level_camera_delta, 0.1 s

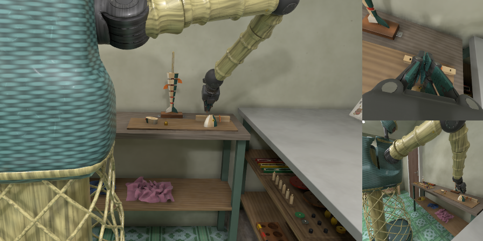R 147 366 1563, -4 72 69, 100 0 6, 3. Base. Camera 463, 1 28 96, 100 -3 0

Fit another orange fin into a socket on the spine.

R488474511499485500497 B500500500
